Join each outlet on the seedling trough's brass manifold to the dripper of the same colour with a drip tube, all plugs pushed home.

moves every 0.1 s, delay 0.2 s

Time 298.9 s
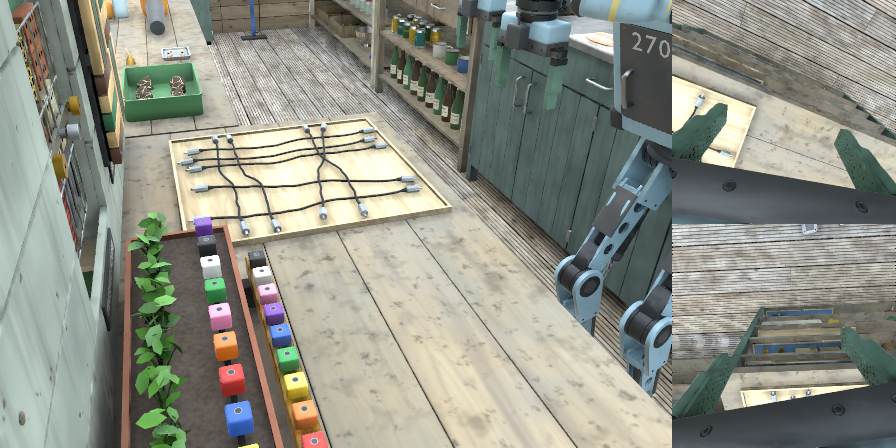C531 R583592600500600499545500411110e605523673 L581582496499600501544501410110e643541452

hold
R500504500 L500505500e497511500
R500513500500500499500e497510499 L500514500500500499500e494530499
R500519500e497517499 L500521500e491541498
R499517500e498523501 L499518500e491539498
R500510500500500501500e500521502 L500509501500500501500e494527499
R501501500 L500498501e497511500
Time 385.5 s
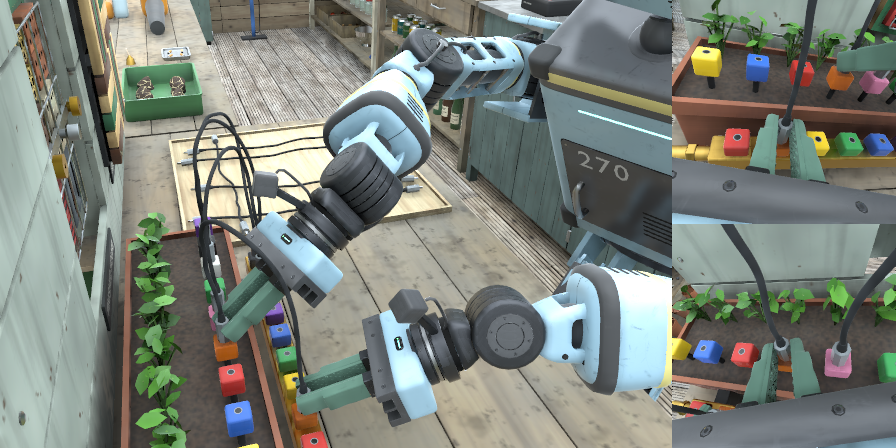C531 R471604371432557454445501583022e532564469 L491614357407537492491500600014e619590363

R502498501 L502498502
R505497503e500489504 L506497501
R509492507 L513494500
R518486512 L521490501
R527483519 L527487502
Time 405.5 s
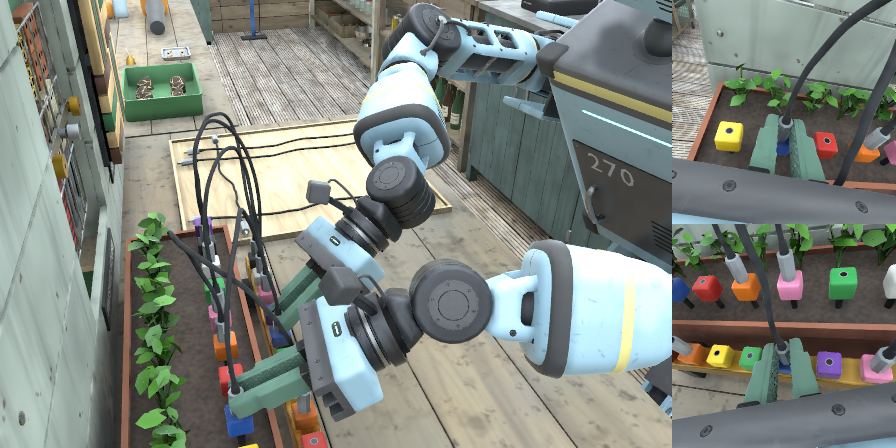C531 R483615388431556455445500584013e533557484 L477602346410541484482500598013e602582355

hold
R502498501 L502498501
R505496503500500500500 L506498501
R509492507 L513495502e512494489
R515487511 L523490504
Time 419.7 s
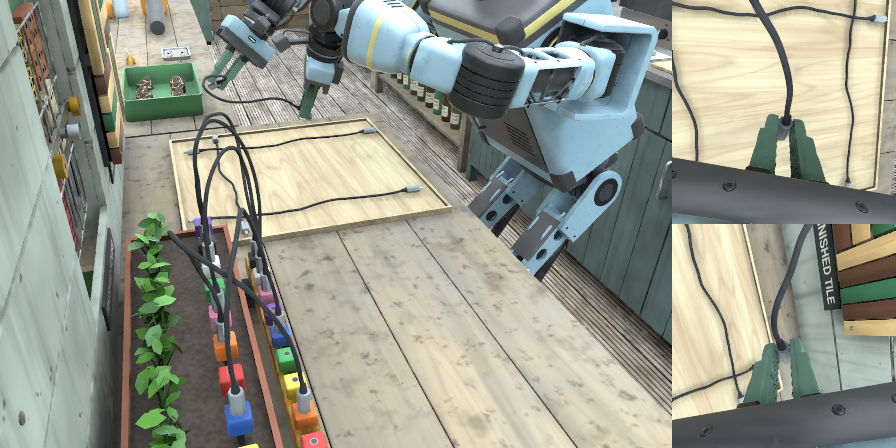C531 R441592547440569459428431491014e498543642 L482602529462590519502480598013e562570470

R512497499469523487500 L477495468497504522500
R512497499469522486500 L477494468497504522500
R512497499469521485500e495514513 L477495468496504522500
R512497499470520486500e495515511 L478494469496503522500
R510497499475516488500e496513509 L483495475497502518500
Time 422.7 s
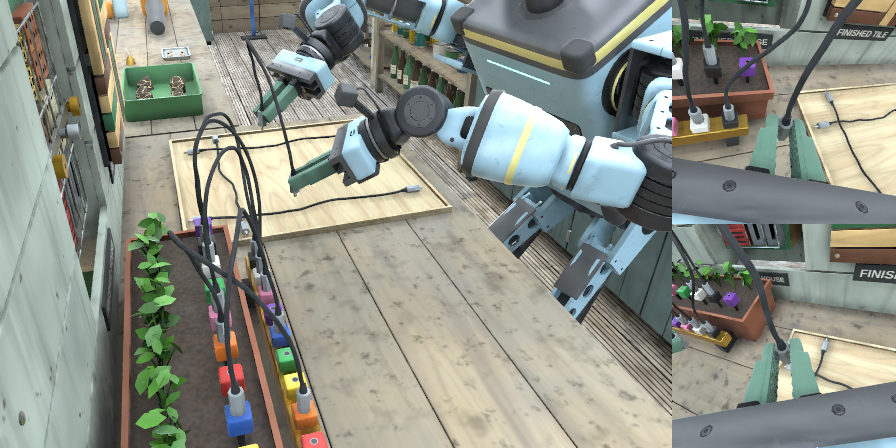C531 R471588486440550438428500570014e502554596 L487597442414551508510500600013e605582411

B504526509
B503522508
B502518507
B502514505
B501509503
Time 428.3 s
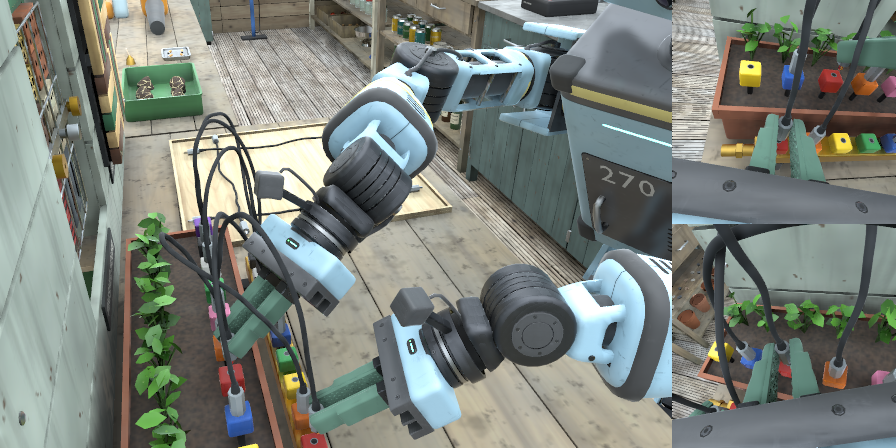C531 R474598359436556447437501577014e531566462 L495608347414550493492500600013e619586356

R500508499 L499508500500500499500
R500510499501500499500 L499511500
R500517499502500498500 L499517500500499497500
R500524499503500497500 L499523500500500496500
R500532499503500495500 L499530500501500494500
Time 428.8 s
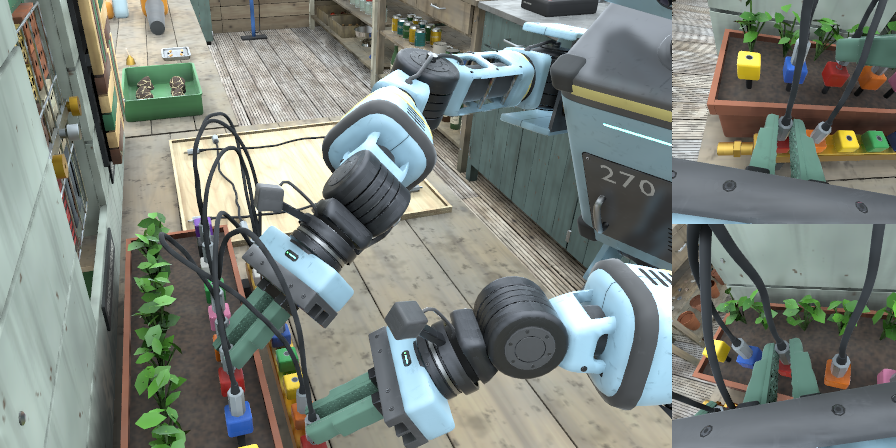C531 R474601359436555447437501578014e531568461 L495612347414550492492501600013e618588357

R499539498505500494500 L498537499502500492500
R499541498 L498535499
R499537498 L498536499
R499537498506500493500
hold
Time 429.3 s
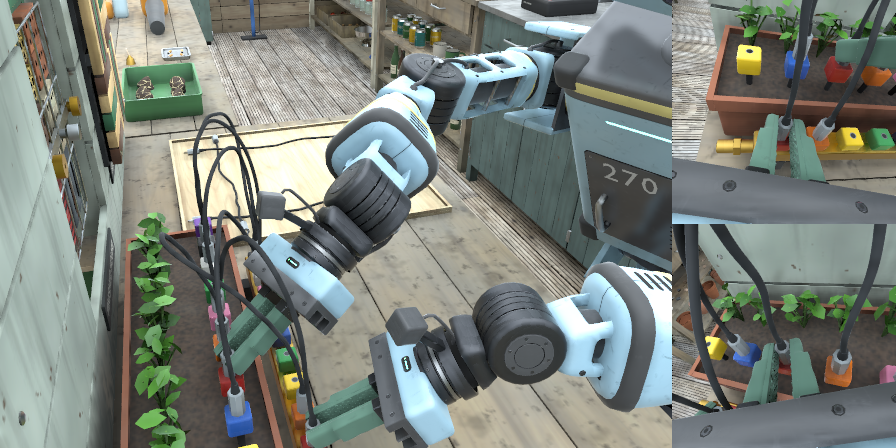C531 R474602359435554447437501578014e532570460 L495614347414550492491501600013e617590359

hold
R500520498503500495500 L499520499501500494500
R500506499502500498511 L499506500501500497511
R500503499502500498500 L500503500
R500502499501500498500 L499499500
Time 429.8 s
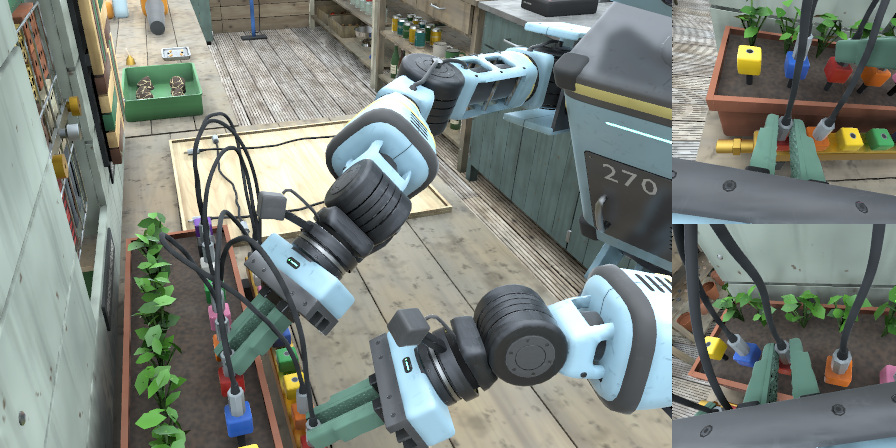C531 R474602359435554447437501578013e531569462 L495614347413549492491501600013e619590357

R501497501
R502498502 L502498501500500500500
R504496504 L506496500
R509491508 L513493500
R518486515 L520488502
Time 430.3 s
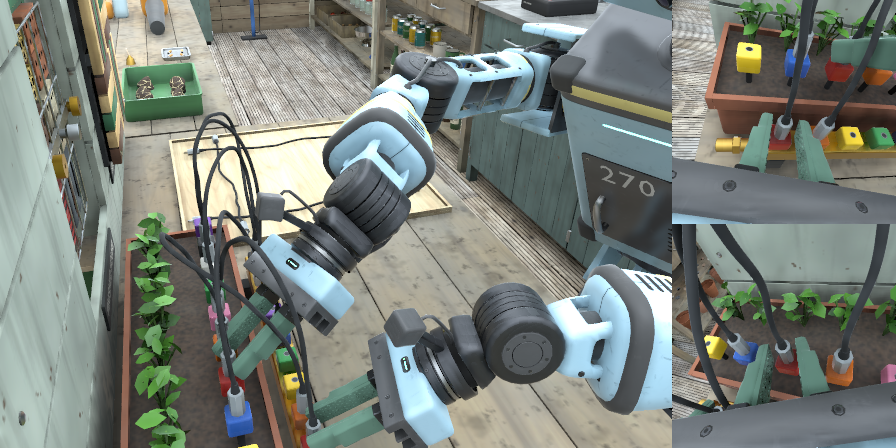C531 R474603359436555447437501578024e531569461 L495614347414551492491500600024e619589357

R525484521e488476526 L525486503
R530487525500500500500 L524488502e523493482
R533490528 L521491502e519495486
R537494531 L518494503e516496489
R537497533502498501506 L518497505502500498506
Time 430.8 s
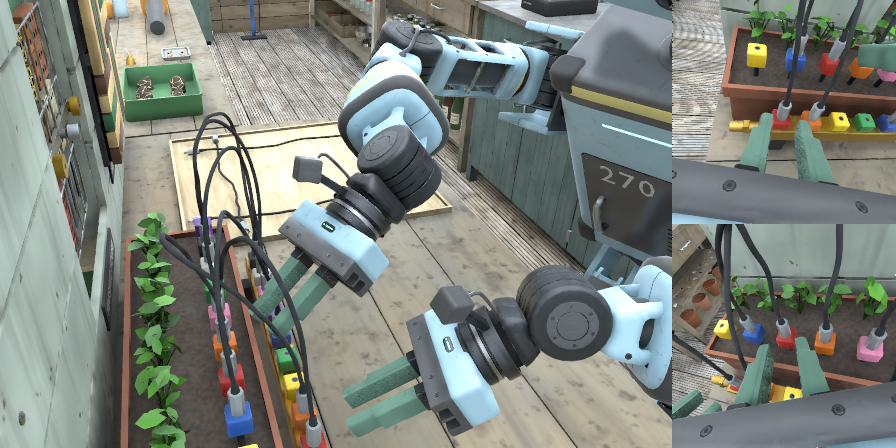C531 R487595369436555447437501578024e524557476 L506607348414551492491500600024e631586346

R532502530507495504500 L523500513506499492500
R525505525511491506500 L530501524509498487500
R516510519517487509500 L538502535513496480500
R510512515520483511500e502488508 L544504543516494475500
R507513514522481512500 L546504548517493472500e497480502
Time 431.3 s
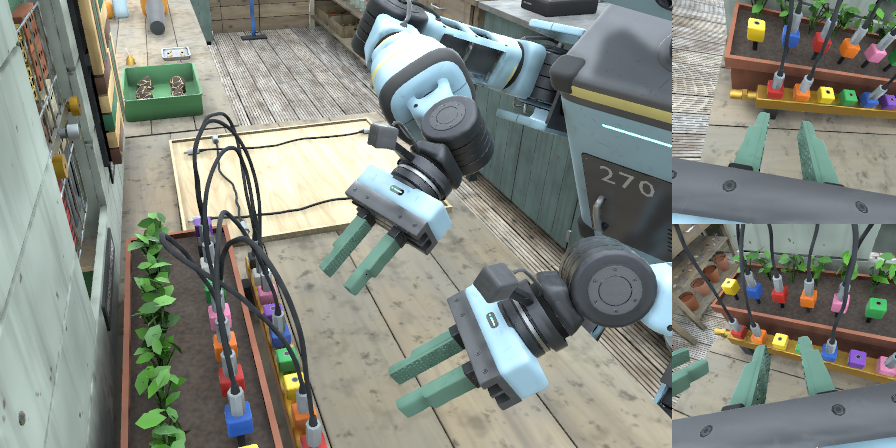C531 R503595384437557447430488570030e521551488 L520606356422563496488492599030e637582342

R506513514521482511500 L546503547516493472500e494480504
R505511511517485509500 L538502538513494477500e492486505
R504508507512489507500 L528502527509495483500e493494504
R502504503506494504500 L515501515505497490500
hold
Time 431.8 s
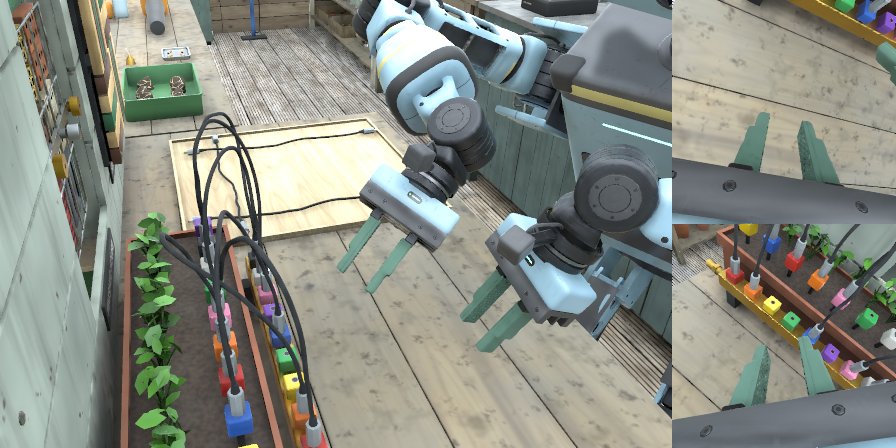C531 R507601391441563450419452535030e523546491 L542608378457590510469475592030e635574344

hold
R500500500500500499500
hold
hold
hold
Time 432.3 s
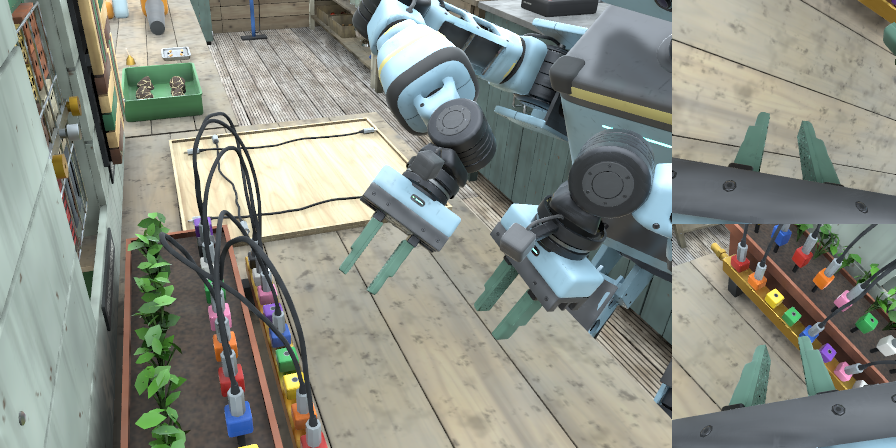C531 R507602392441563450419450531030e522546491 L545608381462592512466474590030e634574344

B499498499
B498493498
B496488496
B494484495
B492480493
B491477492
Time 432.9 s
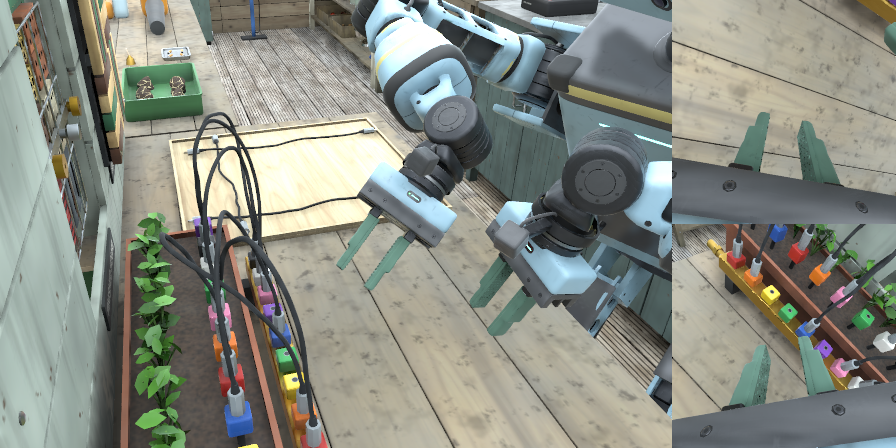C531 R505602396441564450419450532030e521546497 L542608385462592512466474591030e631574349

B490473491
B489470490
B488467489
B488466489
B487464488
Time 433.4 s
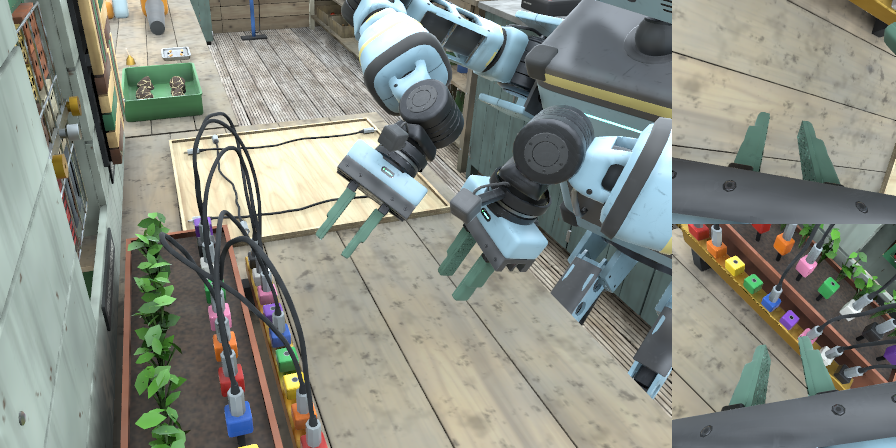C531 R498602416439564452421450534030e517546517 L535608403462592513470474592030e622574365

B486463488
B486463487
B486464487
B487464488
B487465489
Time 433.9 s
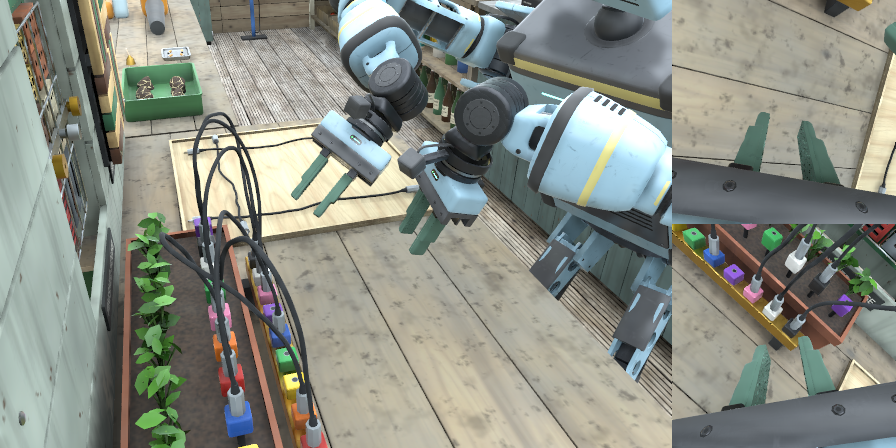C531 R489602440437563455422450538030e513546538 L525608426463592515473474593030e612574382

B488467489
B489470490
B490473491
B491477492
B493481493
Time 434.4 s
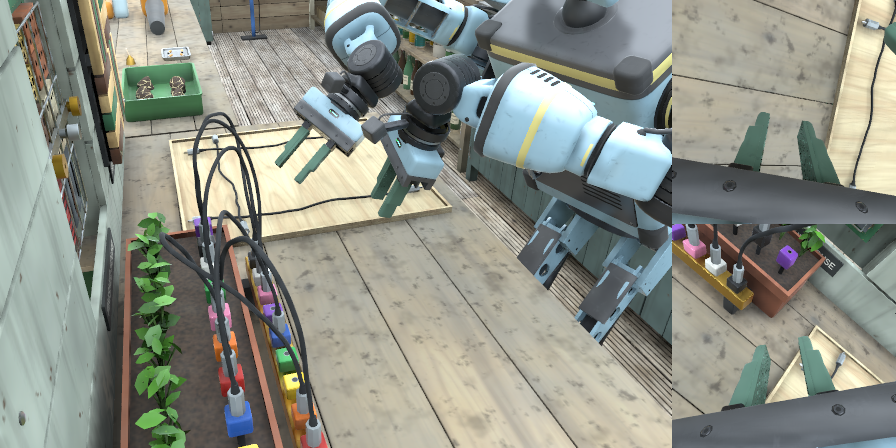C531 R481602468435563458424450541030e508546566 L516608452464592516478475594030e600574406

B494484495
B496488496
B498493498
hold
B499497499
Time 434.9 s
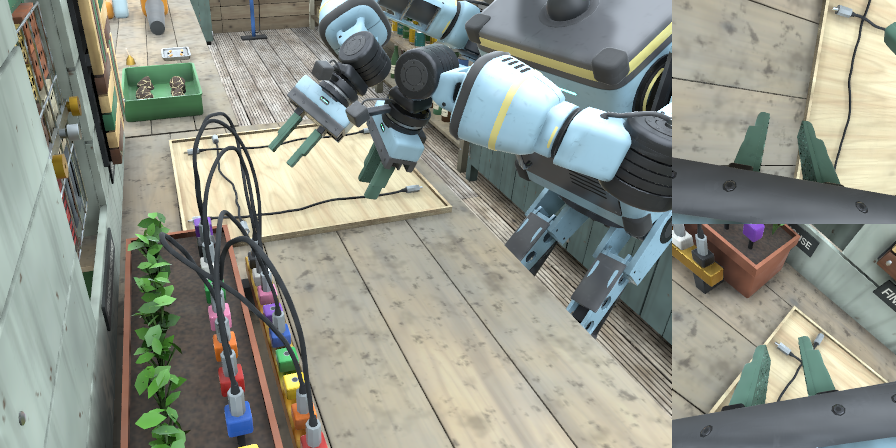C531 R478602480435563459425450543030e507546576 L513608464464592517480475595030e596574414

B499494497
R500500502 B498489496
B497484495
B496479494
B496476492
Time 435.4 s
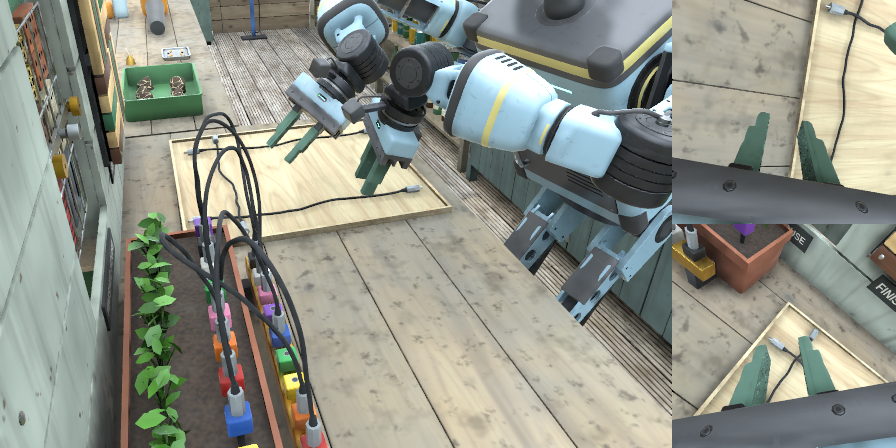C531 R476602484434564460425450543030e507546580 L511608467464592518480474595030e594574417

B496473491
B495470490
B494467489
B494466488
B494464488
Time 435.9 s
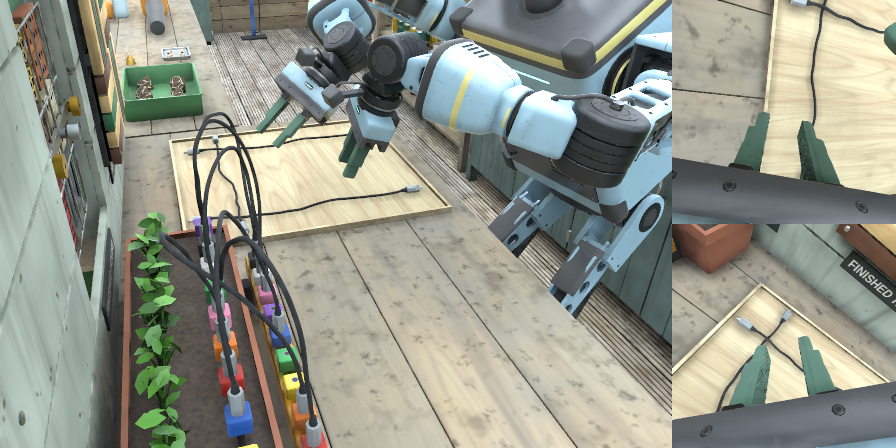C531 R469602502433564462426450546030e503546597 L504608484465592519483474595030e585574431

B494463488
B494463488
B493463487
B493463487
B494465488
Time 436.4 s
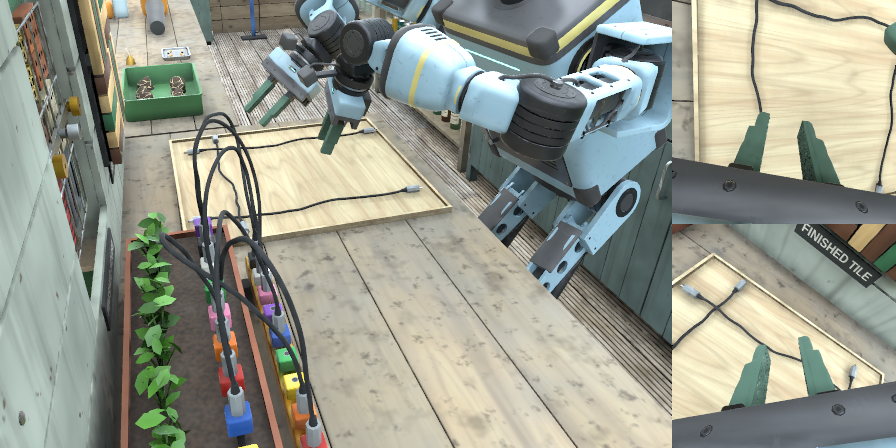C531 R460602531431564465429450549030e498546626 L493608511466592520488474596030e571574457

B495466489
B495469490
B495471490
B495475491
B496478493
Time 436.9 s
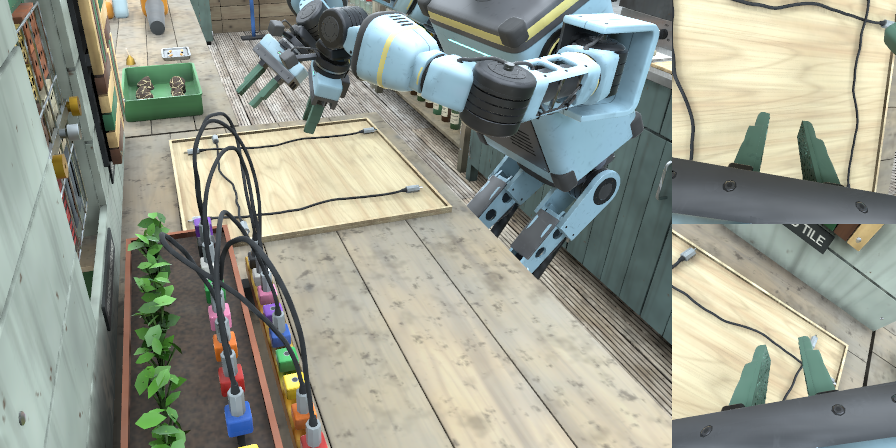C531 R453602554430564468431450552030e495546645 L486608533467592522492474596030e562574473

B497482494
B498486495
B499491497
B499495499
hold
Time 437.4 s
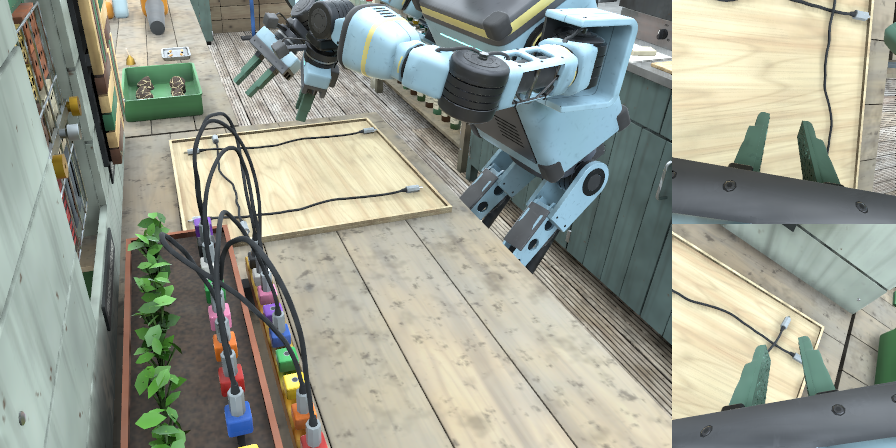C531 R449602569429563470432450554030e494546660 L481608548467592522495475597030e556574486

hold
hold
hold
hold
R497501499506495501500 L504501505500499497500
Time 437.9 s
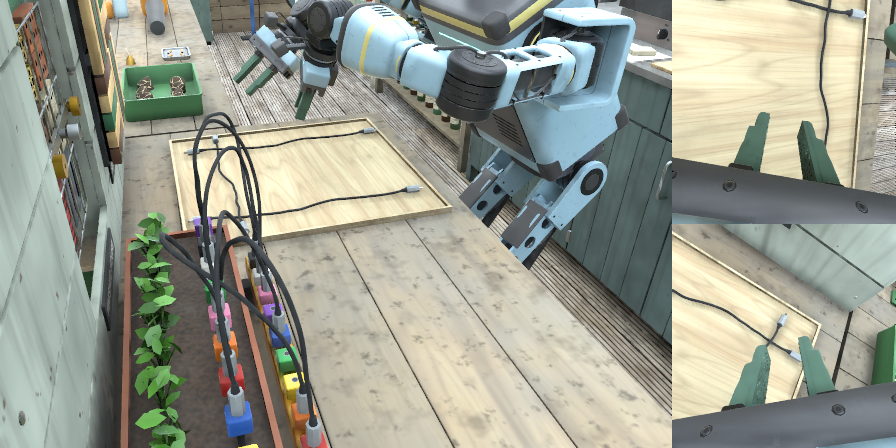C531 R449602570429564470432450554030e494546661 L481608549467592523495474597030e556574487

R493503497513488503500 L509502510501498494500
R489505496520481505500e498504496 L514503516501497491500
R487506495525476505500e497507494 L518504521501497488500
R485507495527474506500e499503491 L519504523501497487500
R485507495526472506500e501498489 L519504522501496487500
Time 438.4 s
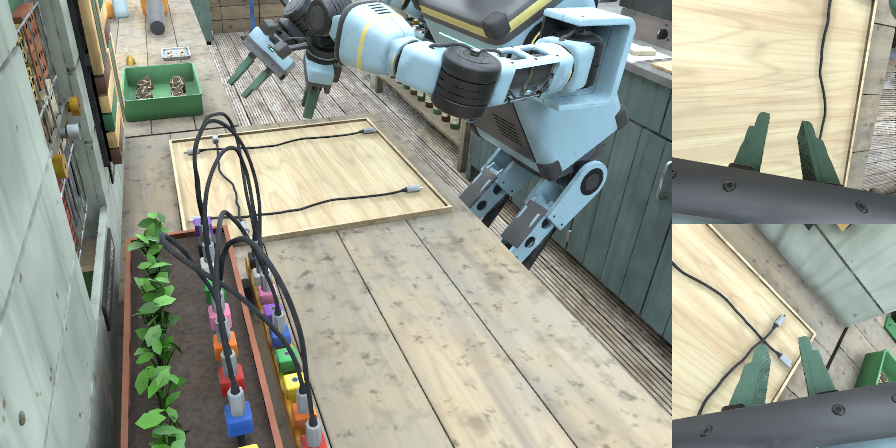C531 R445604569433568470426435519030e493547659 L487609555479595523488474596030e553573490

R485506495526472506500 L520503521500496487500
R485506495526471506500 L520504522500496487500
R485507495525471506500 L519504523500496487500
R485507495524470506500 L519504523500496486500
R486507495524469506500 L520503522500496486500
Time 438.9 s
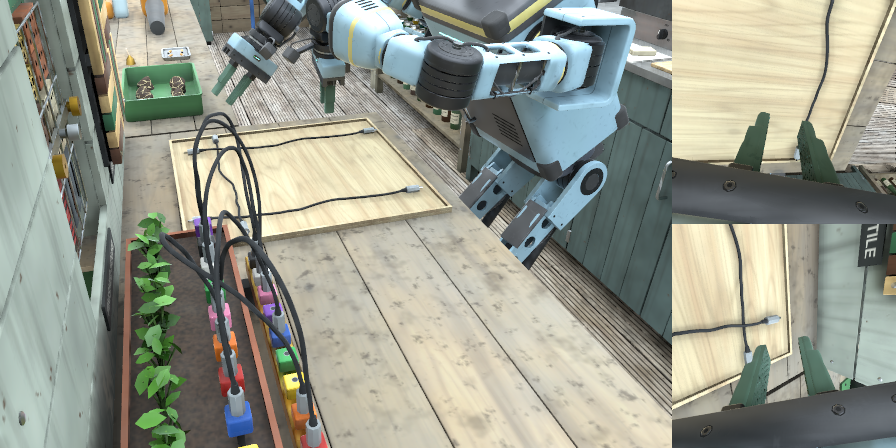C531 R436608566440575471443435450030e493547652 L498611568501597523475478594030e547573498

R486506494523469505500 L520503522500496487500
R485506494522469505500 L519503522499496487500
R485507495522468506500 L519503522499496487500
R485507495521467506500 L519503523499496487500
R486507495521467505500 L520503522499496487500
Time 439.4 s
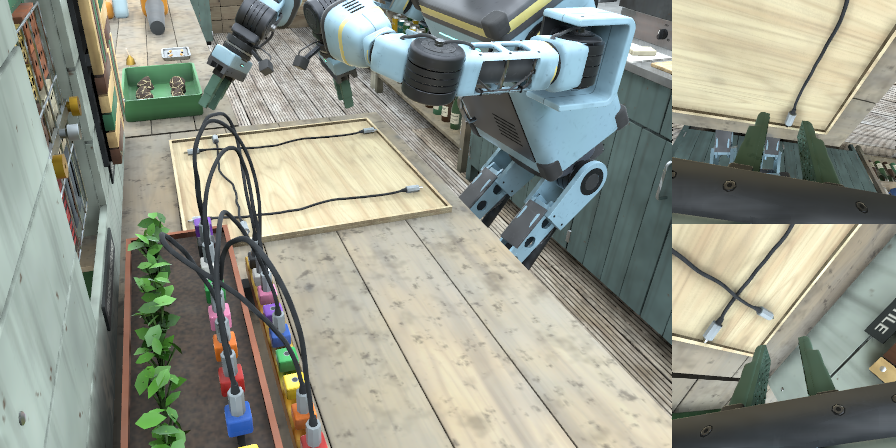C531 R429611563448581472485459410030e492552647 L507613578521595523464486592030e543574506

R487508495519467505500 L519504521499497488500
R487510495517469505500 L517507520498497488500
R489517496513476504500 L513514516498498491500
R493523497509483503500 L510521511499499494500
R497524499505491502500 L505523505500499497500
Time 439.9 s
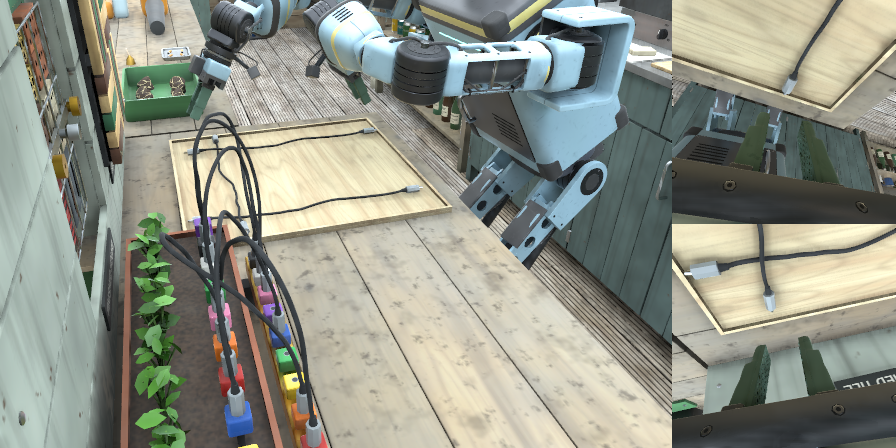C531 R421616561456586473543494410030e491561638 L517616590541588522456498590030e539577515

R499520500 L501520501
R500512500 L500512500
L500504500
R500500500
hold
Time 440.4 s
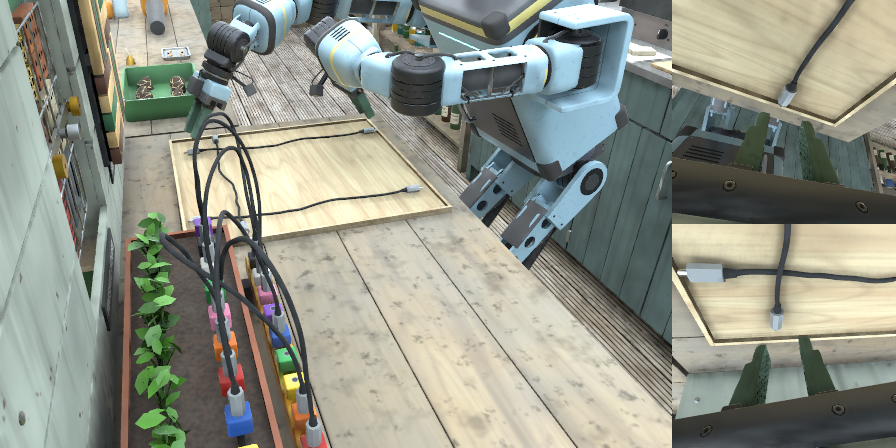C531 R420626560457586473553500415030e491569635 L519625592545587522455500589030e538583517

hold
hold
hold
L500499499
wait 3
R501500502500516500500 L500502500500508499500
R502500504500530500500 L500503500500515499500
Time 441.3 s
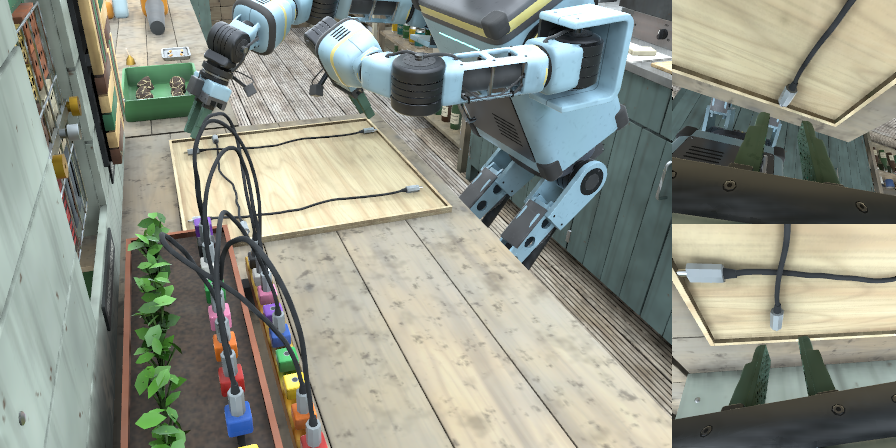C531 R420626560457586473553500415030e491569635 L519625592544587522455500589030e538583517

R503499502500522500500 L500502500500512500500
R501500502500508500500
hold
hold
R499512499 L501512501
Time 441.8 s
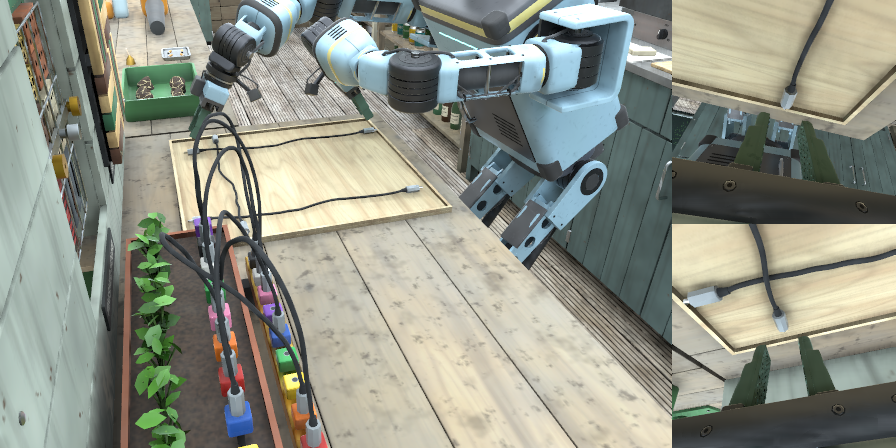C531 R421626562452587487526500403030e493567630 L519626592548587515469500595030e537583521

R498523499501499500500 L502523501501500500500
R498525499501498500500 L501524501
R499519499e501507497 L500519501
R501514500 L500514501
R501509500 L500509500
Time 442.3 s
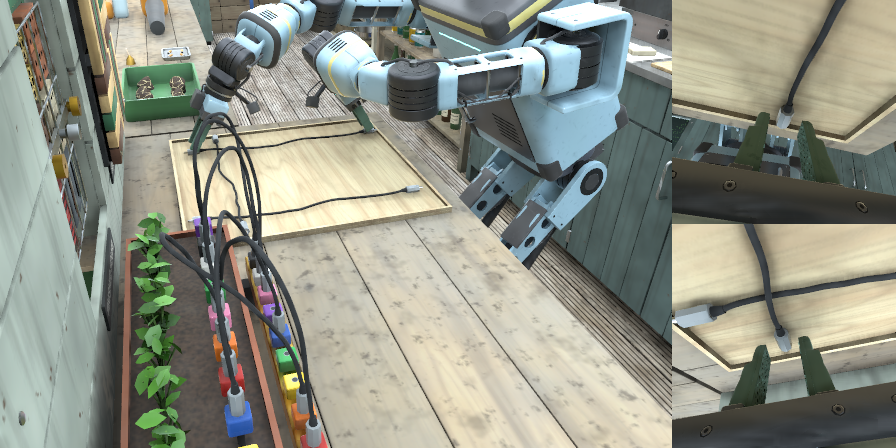C531 R420635561452587487528501404030e493572628 L519635592548586516469500595030e537589521

R500505500 L500505500
hold
hold
R500503500500500499470 L500504500499500500470
hold
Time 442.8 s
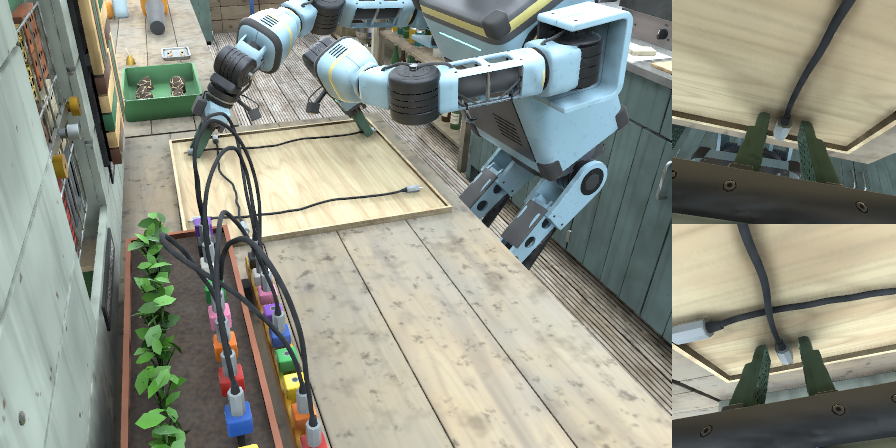C531 R420637561452586486528500404030e493573628 L519637592548586516469499595030e538590521

hold
hold
hold
R499503501
hold
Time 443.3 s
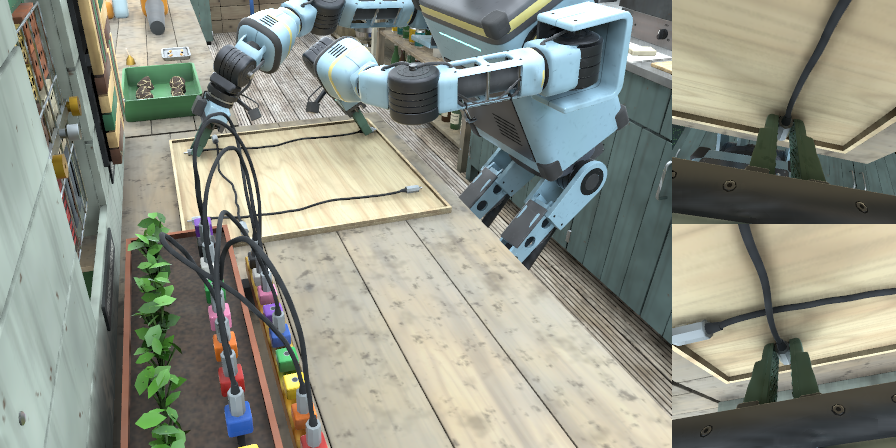C531 R420637561452587486528500404013e493573628 L519637593547587516469499595013e538589521

hold
R501495502 L499496497
R504485502 L496486496
R506471502498504500500 L491473494501500502500
R509464502494508499500 L486467489501501505500
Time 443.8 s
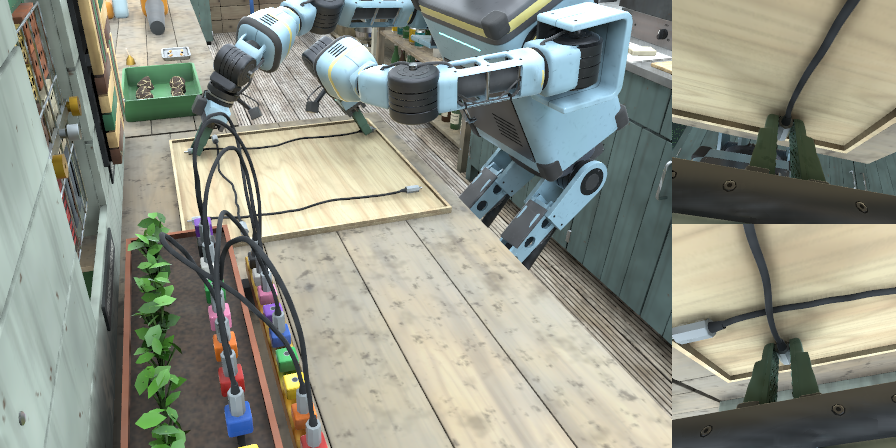C531 R421634562452587486528500404013e492570630 L518634592548587516469500595013e537588521

R510462502489515498500 L480469480501502511500
R512466502484522496500 L475474473502504515500
R512468502480527495500 L471477468503505519500
R512468501478529495500 L468479465502505521500
R512468501477531494500e504477516 L467479464502505522500
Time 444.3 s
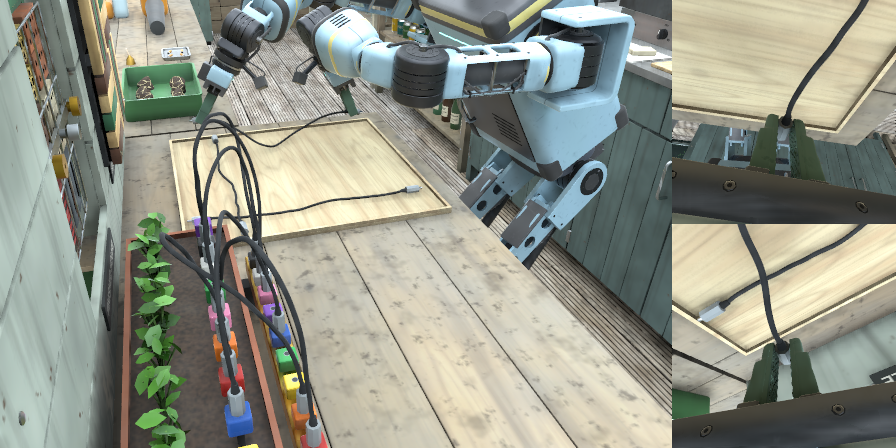C531 R426617563451586482501480402013e492559636 L509620582532593517474492596013e539579515

R512469502477531493500e505477515 L467480463502505522500
R512469502476531492500e504481516 L467479463501505522500
R512469501476530491500e505482515 L468479464500505522500
R511474502476530491500 L468481465500505522500
R511478501476530491500 L469483465499505522500
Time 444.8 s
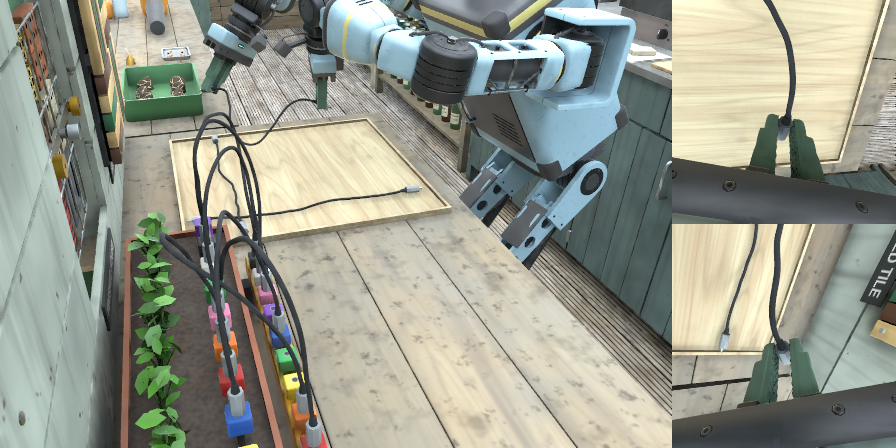C531 R434598564450582473442445440013e495545647 L489607560489598518491481598013e548571497

R511486501476529490500 L471489467499505522500
R510491501476529489500 L472493469499505523500
R510496501475529489500e497503516 L473495470498504522500e519507479
R510496501475528489500 L473494470497504522500
R509498502475528488500 L473495470497504522500
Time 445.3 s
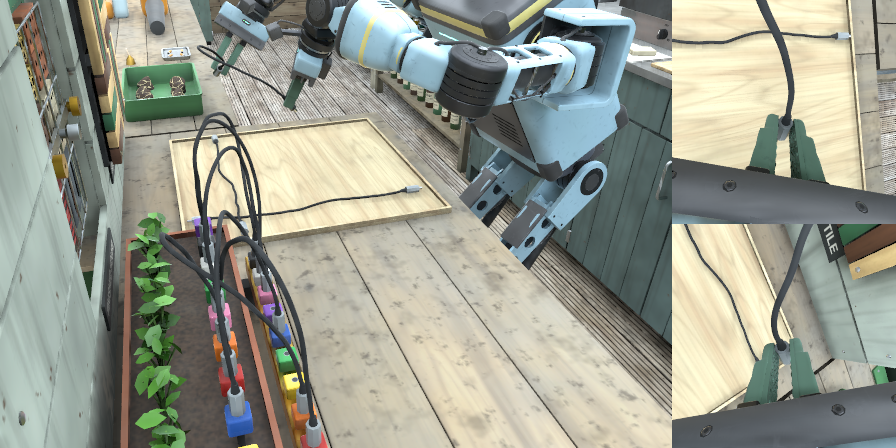C531 R439591564448578466417445500013e496541653 L474601544455587519507482598013e556572487

R510497501475528487500 L474495470497504522500
R510497500475527486500 L474494470497503523500
R509497501476526486500 L475494471496503522500
R507498501480521488500e501499509 L480495477497502518500
R505498501486515491500 L486496483498501513500
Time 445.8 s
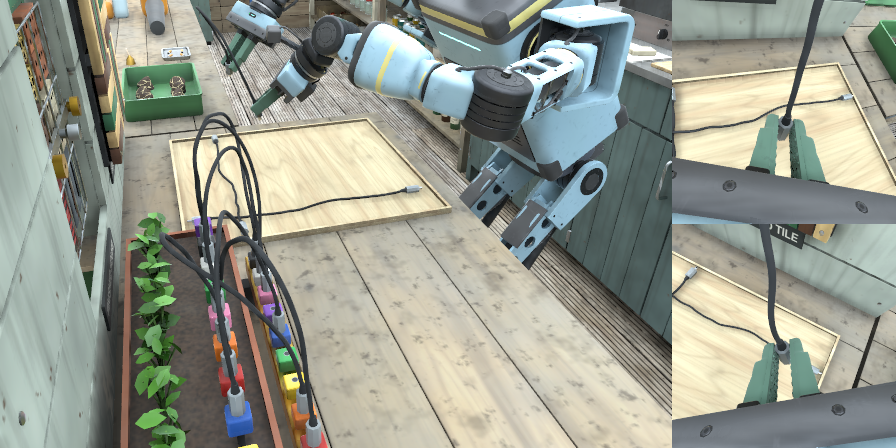C531 R445589565446572457427485566013e495542662 L459598526422560518519496598013e566581477

R503499501493508496500 L493498491499500507500
hold
hold
R500500500
hold
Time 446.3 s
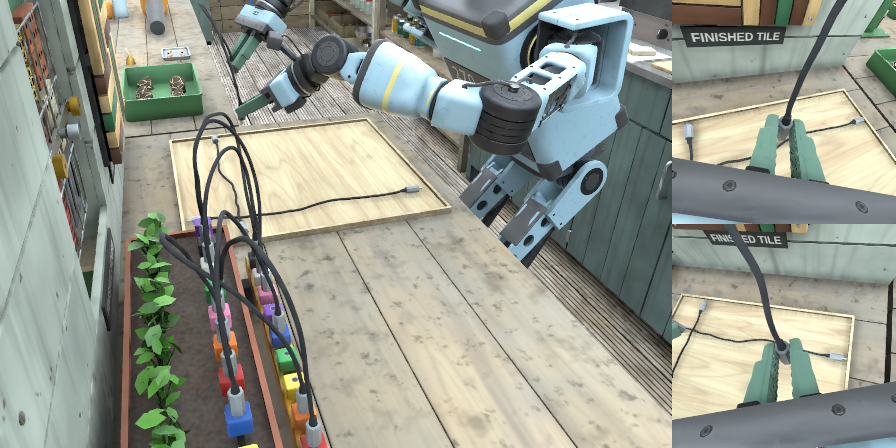C531 R446588565445570455436500577013e496542664 L455597521415550518520500598013e568584475

R500500499499500500500 B500503501
R500500500 B501508503
B502513505
R501500498 B503518507
B503523509
B503527511
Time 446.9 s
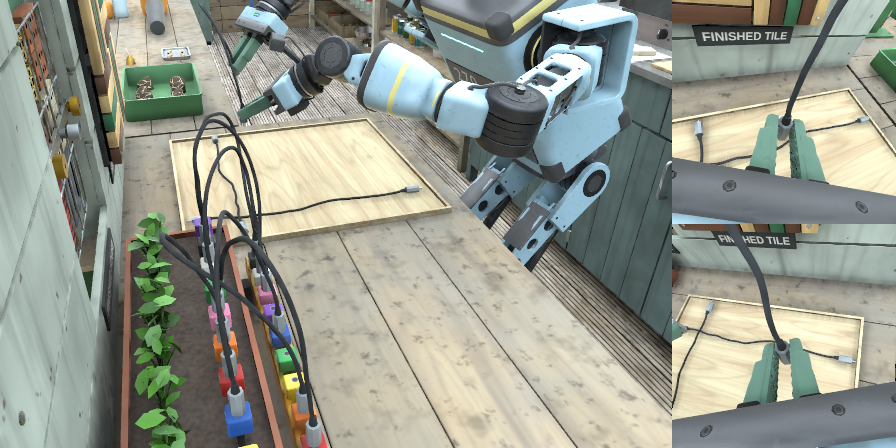C531 R448588558446570453435500576013e496542658 L457597514415550516519500598013e571584470

B504530512
B505533513
B505535514
B504536514
B504536514
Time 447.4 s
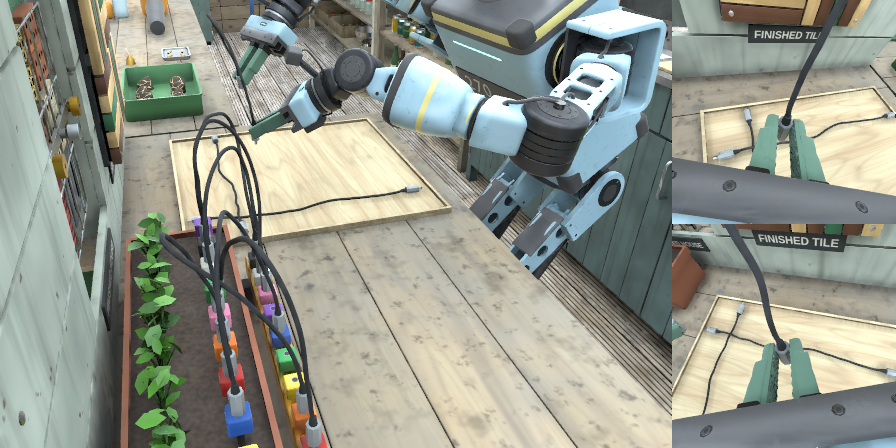C531 R454588537448570451432500573013e498542641 L465597493415550513515500599013e579584456

B505536514
B505535514
B504533513
B504530512
B504526510
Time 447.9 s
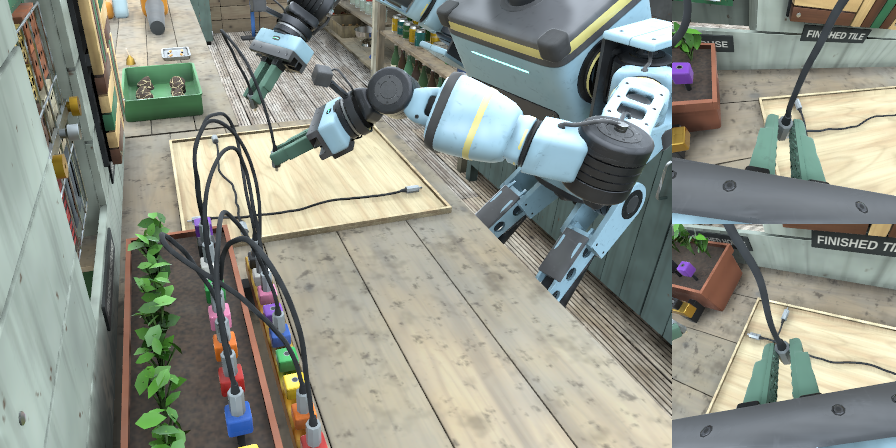C531 R464589509450570449428500570013e502542616 L477597466414550508510500600013e593584435

B503522509
B502518507
B502513505
B501507503
B500503502
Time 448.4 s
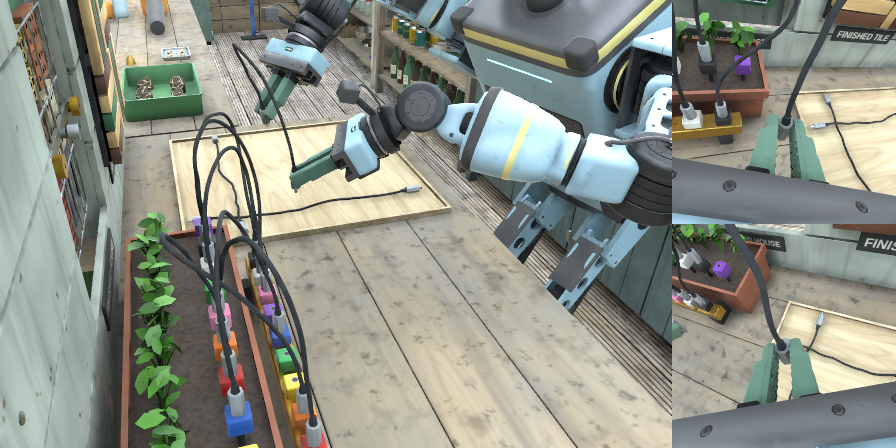C531 R471588492452570447426500567013e505542598 L485597450414550506506500600013e603584422

B501503502
B503508503
B505514505
B507520508
B508525510
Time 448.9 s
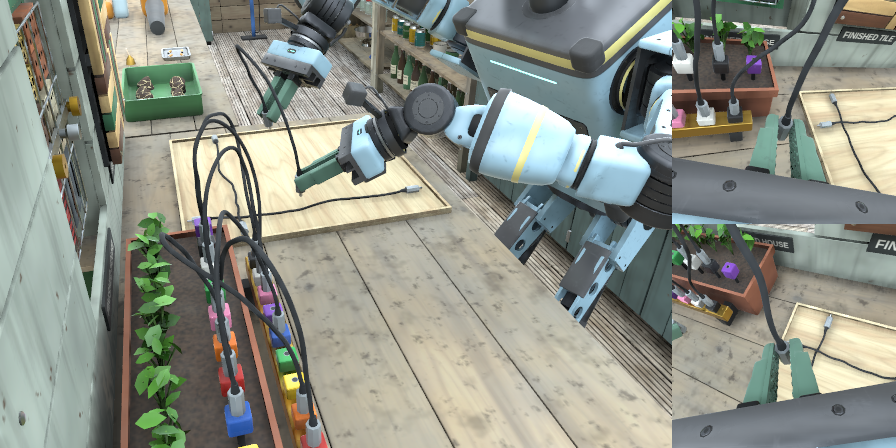C531 R472588486453570446425500566013e506542592 L488597444414550504505500600013e606584416

B510528512
B511531513
B511534514
B512535514
B512536515
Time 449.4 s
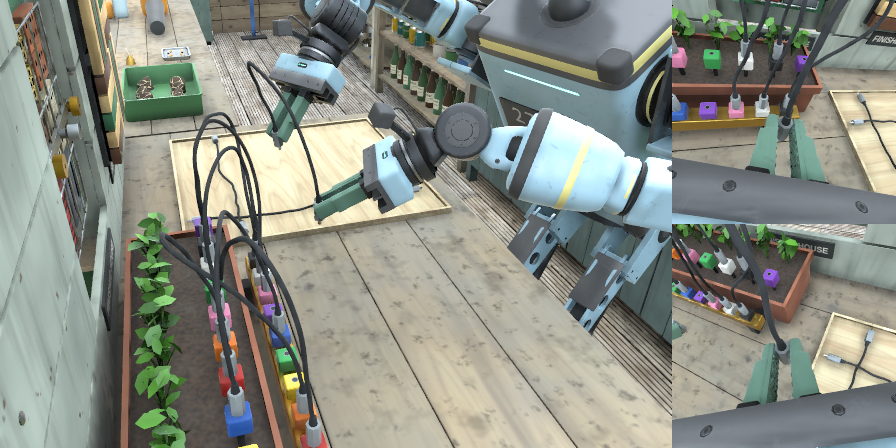C531 R479588466455570445422500563013e507542575 L495597424414550501501500600013e614584403

B512536515
B512535514
L500500500 B511534514
B510532513
B510528512
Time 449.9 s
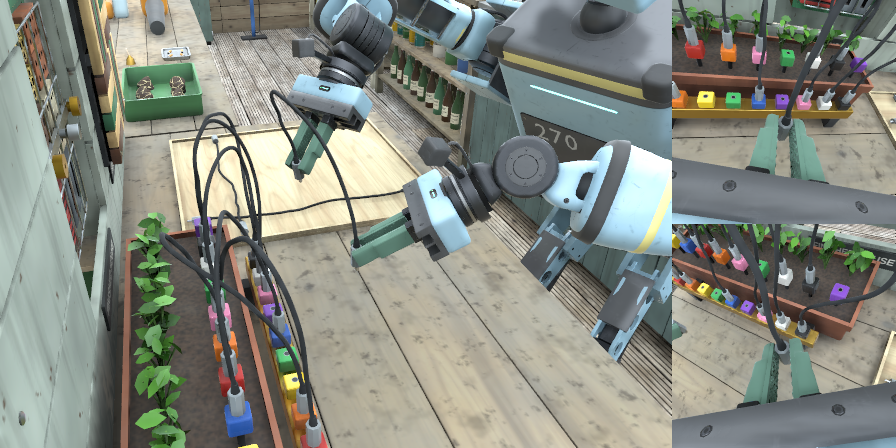C531 R489588437458570442419500559013e511542548 L508597397414550496495500600013e627584383

B509524510
B507520508
B505515506
B503509504
B501504502
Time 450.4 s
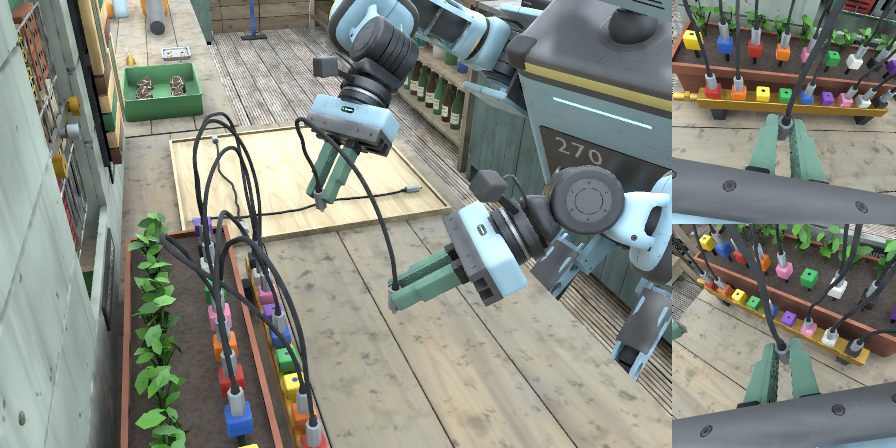C531 R497589416461570441417500555013e515542526 L518597377414550493491500600013e639584366

hold
hold
hold
hold
R490501494500506501500 L491502501
